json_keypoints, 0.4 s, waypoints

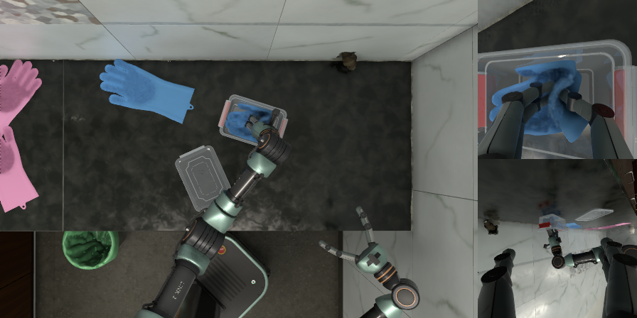R 607 32 173, 4 93 -36, -100 5 0, 126, tips 0 -76 146, 12 74 147, -12 73 147. L 671 426 53, 21 34 -92, 40 -89 -24, 6, tips 0 11 143, 12 -11 145, -12 -15 146. Camera 524 397 1198, 1 -1 -100, 71 -71 1
{"right": {"points": [601.4, -79.9, 216.7, 679.5, 28.3, 172.7, 533.6, 35.2, 173.2], "thumb": [0.0, -75.6, 145.6], "index": [11.5, 74.2, 146.8], "middle": [-11.5, 73.5, 146.9]}, "left": {"points": [645.5, 385.3, 163.3, 676.0, 414.5, 50.2, 665.5, 437.9, 56.5], "thumb": [0.0, 10.6, 143.4], "index": [11.5, -11.3, 145.2], "middle": [-11.5, -14.5, 146.1]}}

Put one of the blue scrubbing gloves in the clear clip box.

{"right": {"points": [601.6, -79.8, 216.9, 679.7, 28.4, 172.9, 533.8, 35.3, 173.4], "thumb": [0.0, -75.3, 145.6], "index": [11.5, 74.1, 146.9], "middle": [-11.5, 74.1, 147.1]}, "left": {"points": [644.3, 388.9, 173.1, 683.1, 399.2, 54.7, 655.5, 461.7, 72.1], "thumb": [0.0, 37.2, 145.3], "index": [11.5, -31.5, 146.7], "middle": [-11.5, -30.2, 146.5]}}
